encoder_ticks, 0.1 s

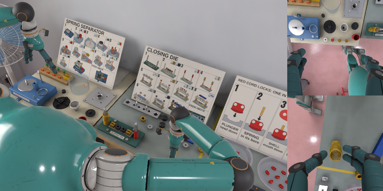R joints 63 82 -64 124 -98 77 -137, 364 -297 868, 0 0 -100, 97 25 0, 34, tips 0 -26 146, 12 25 147, -12 25 147. L joints 96 102 -56 126 -60 101 -38, 309 321 1128, 0 0 -100, 0 -100 0, 126, tips 0 75 145, 12 -74 147, -12 -74 147. Torso joints 475. Base. Camera -233 -458 1794, 63 33 -70, 49 -87 3
2762,2975,1318,3455,931,2927,488,34,0,-26,146,12,25,147,-12,25,147,3137,3203,1410,3485,1361,3193,1618,126,0,75,145,12,-74,147,-12,-74,147,475,0,0,2048

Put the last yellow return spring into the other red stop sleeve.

2750,2966,1311,3449,913,2918,490,34,0,-26,146,12,24,147,-12,25,147,3137,3203,1411,3485,1361,3192,1618,126,0,75,145,12,-74,147,-12,-74,147,475,0,0,2048
